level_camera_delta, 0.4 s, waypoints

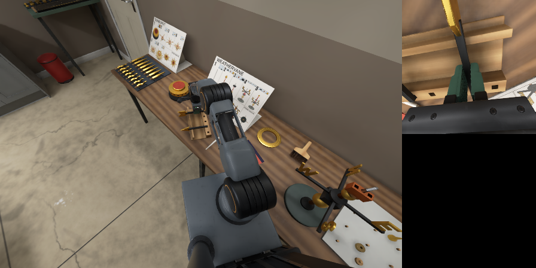R -31 736 646, 0 100 0, -18 0 98, 10. Base. Camera 786, 0 84 54, 100 0 0

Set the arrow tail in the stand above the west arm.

R500496500500500500490 B500500500
